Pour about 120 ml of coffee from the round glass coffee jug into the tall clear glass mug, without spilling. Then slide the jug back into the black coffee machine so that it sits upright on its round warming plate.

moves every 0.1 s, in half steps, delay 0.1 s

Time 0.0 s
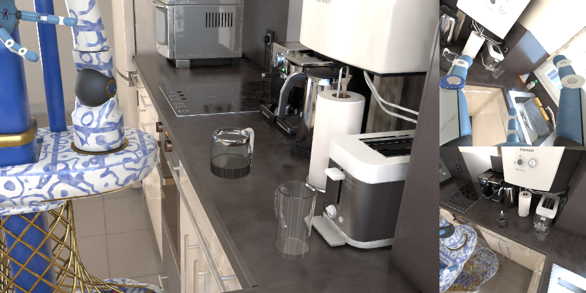C522 R420527475597507476477482404142t500418647i571541647m429541647e412496545

hold
R507504500t500505500i496498500m504498500
R519510501
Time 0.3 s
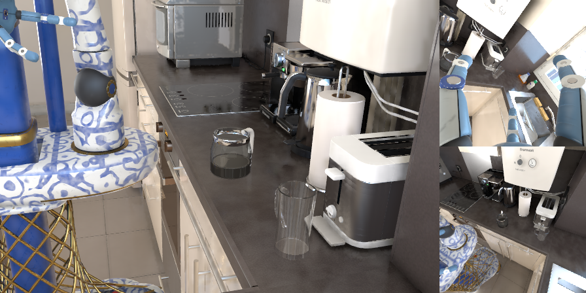C522 R420527475597507476477482404142t500419647i570540647m430540647e412496546

R538522502499500504500i496498500m504498500
R555534504498498510500t500503501i495497502m505497502
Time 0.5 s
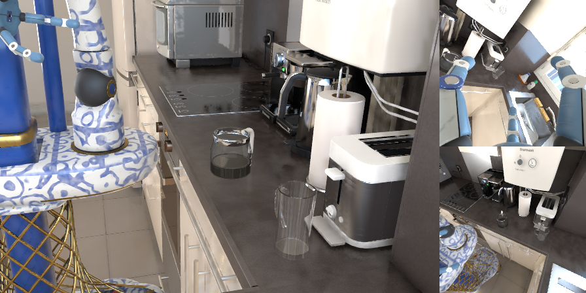C522 R424529475597508476478482404138t500423647i567539647m433539647e413496547

R571542506496496519500t500512503i484491504m516491504
R581544505492494529500t500501501i497498501m503498501
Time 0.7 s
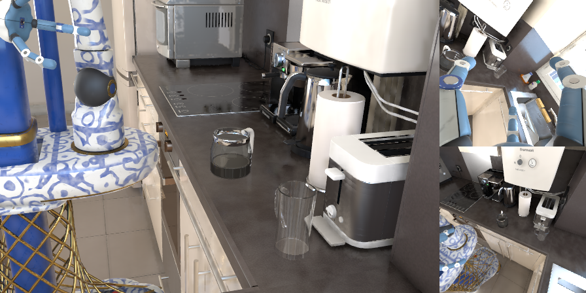C522 R431534475596513477480479404129t500426648i562536649m438536649e414496551

R583544504492494533500t500507502i490494502m510494502
R581544505492494536500t500494498i509505497m491505497
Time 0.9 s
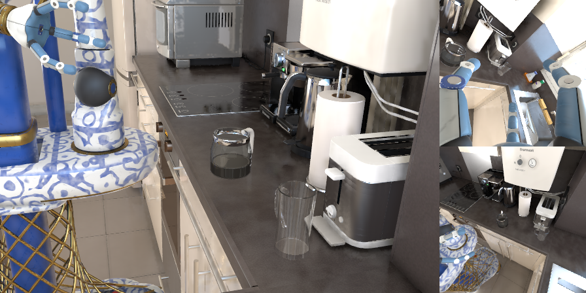C522 R440539476595523479485474405121t500428649i558534649m442534649e416496556

R579544506491494538500
R579544506491492538500
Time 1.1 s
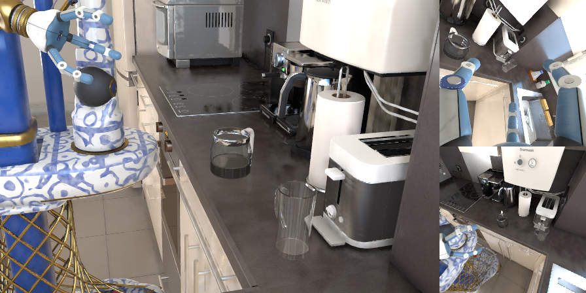C522 R448544477592535480491469405129t500426648i562536648m438536648e417496561

R579544506491492538500i504502498m496502498e515504535
R580542507491494538500e516506533
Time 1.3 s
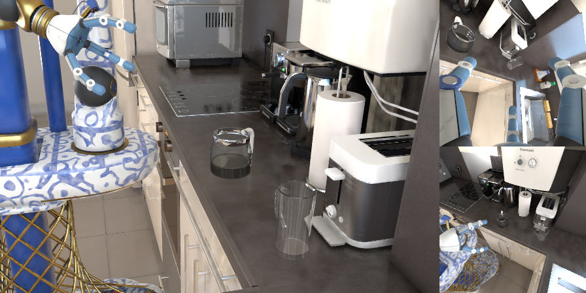C522 R456549477587546482499465406135t500424647i566538647m434538647e419496564

R581540513491494538500e513506534
R581540520492494536500e509508533
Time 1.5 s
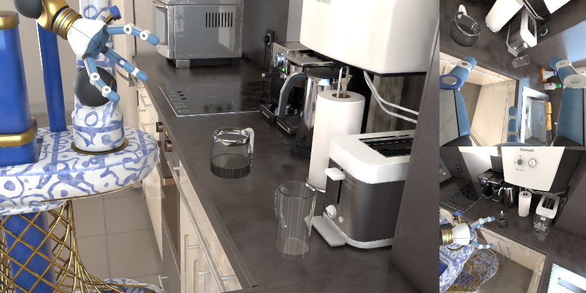C522 R465554479580557482506462408136t500424647i566538647m434538647e420497568

R579538526490494535500e509508533
R579534533490494535500e510508531
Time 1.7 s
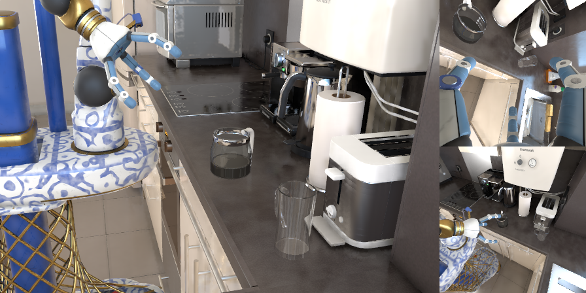C522 R473558481573566482513461409136t500424647i566538646m434538646e421498571

R579530540490492535500e511508530
R576526545490492535500
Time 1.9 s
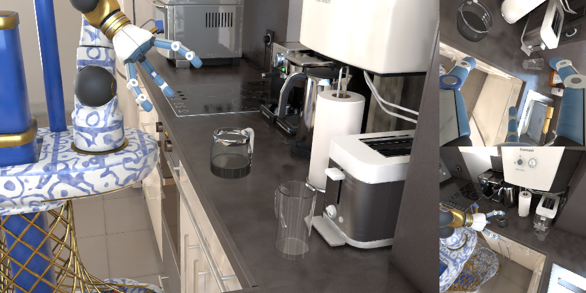C522 R481562485564574481521460411136t500424647i566538646m434538646e422499574

R573524553492492536500
R570522561492494536500
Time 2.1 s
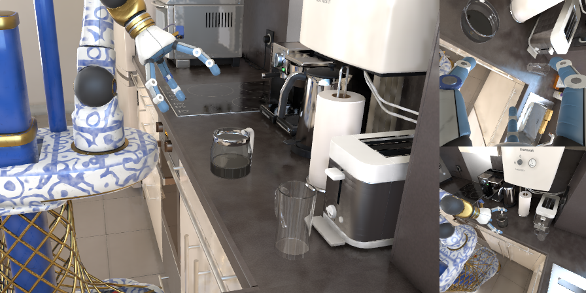C522 R488565491554582480528460413136t500424647i566538646m434538646e423499577

R568520564490494535500e526510525
R565518564490492535500e535510524
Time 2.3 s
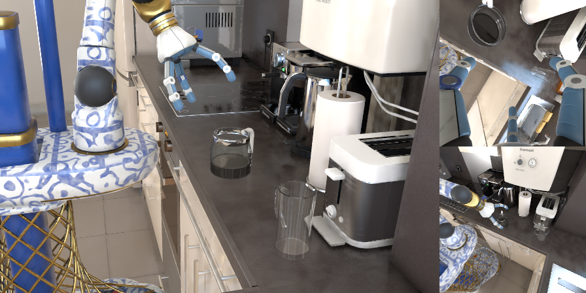C522 R495568497543587478535461415136t500424647i566538646m434538646e426500579

R565518567492492533500e540510516
R569518569492492533500e544512511
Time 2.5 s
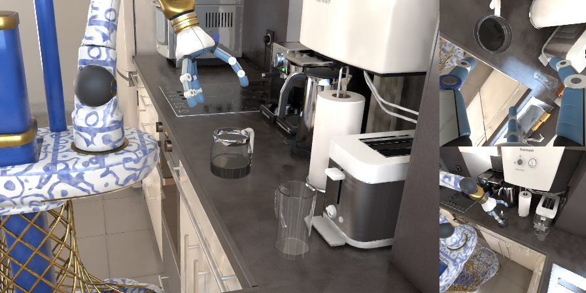C522 R501570504533591476543463417136t500424647i566538646m434538646e430502582

R558532560494494530500e544512506
R542552541495496521500e540510501
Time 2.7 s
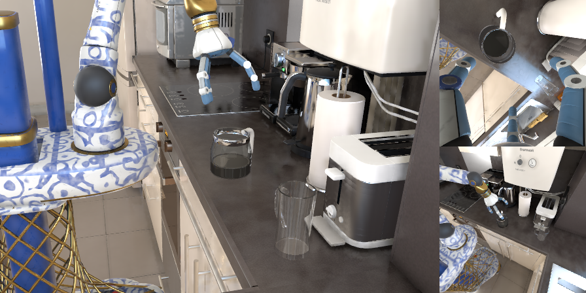C522 R507573511522594473548466420136t500424647i566538646m434538646e435503583

R523554523498496510500e529506501
R508544510e516502499
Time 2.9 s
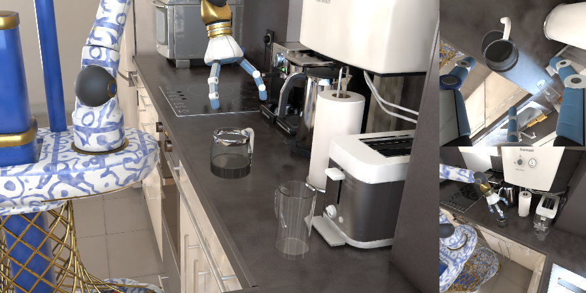C522 R510579513518594472551467421136t500424647i566538646m434538646e438504583

R501526503e507500497
R500510500e501500496
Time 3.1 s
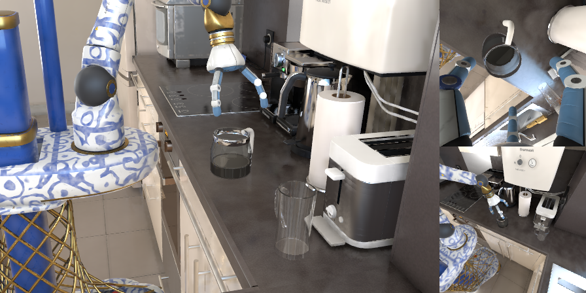C522 R510582514518594472551467421136t500424647i566538646m434538646e439504583

hold
R500500500502500501500
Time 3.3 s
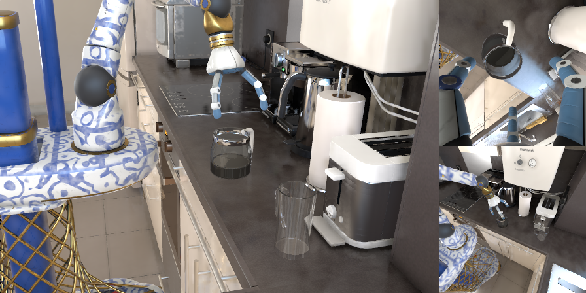C522 R510582514518594472551467421136t500424647i566538646m434538646e439504583

hold
hold
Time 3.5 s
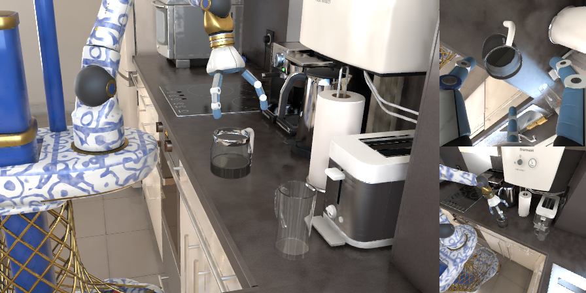C522 R510582514517595473552468421136t500424647i566538646m434538646e439504582

R500500500
R499510502
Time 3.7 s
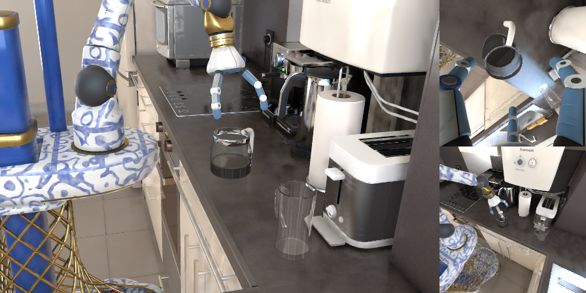C522 R510582514517595473552468421136t500424647i566538646m434538646e439504582

R499526502
R499546504
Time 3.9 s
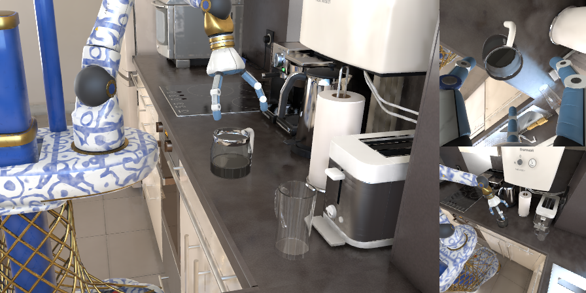C522 R510585514517595473552468420136t500424647i566538646m434538646e440504582

R499564504
R501580503
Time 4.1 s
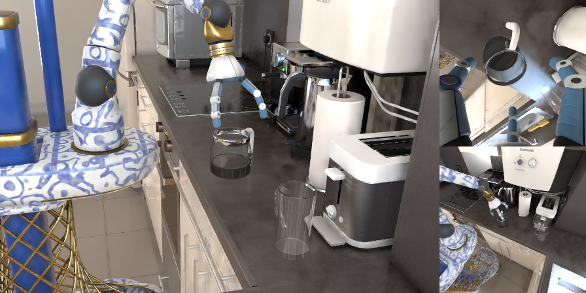C522 R510592514517595473551468420136t500424647i566538646m434538646e442504582

R500586500t500503500i497498500m503498500
R500578500t500509500i492496500m508496500
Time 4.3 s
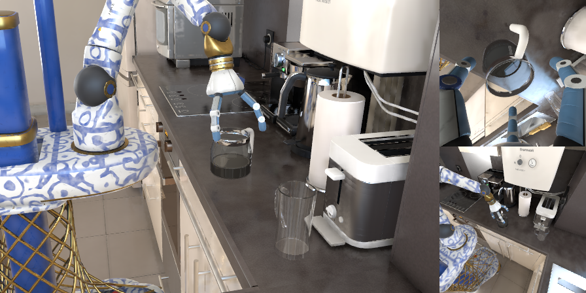C522 R510601514517595473551468420135t500425647i565538646m435538646e445505580

R499562502t500512500i489494500m511494500
R499544502i489494500m511494500
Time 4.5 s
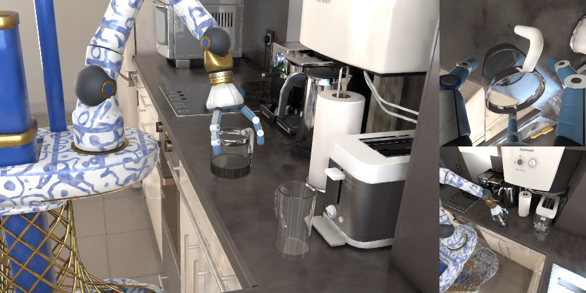C522 R510608515517595473552468420120t500432647i559534647m441534647e449506579

R500530500t500506499i489494500m511494500
R500516500t500504500i489494500m511494500
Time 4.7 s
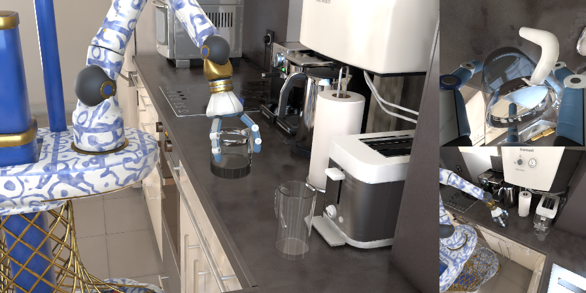C522 R510612515517595473552468420107t500437647i553531646m447531646e451507579

Rt500505500i489494500m511494500
Rt500502500i499499500m501499500
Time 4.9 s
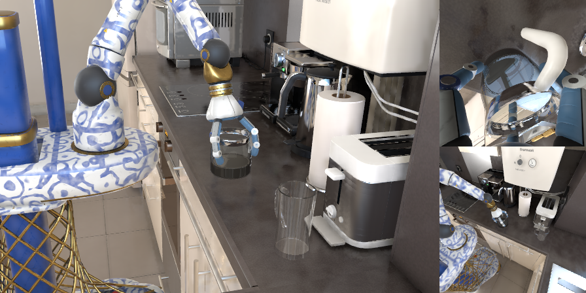C522 R510612515517595473552468420101t500438647i549529646m450529646e451507578

Rt500508501i484491499m516491499
Rt500521500i468481494m532481494
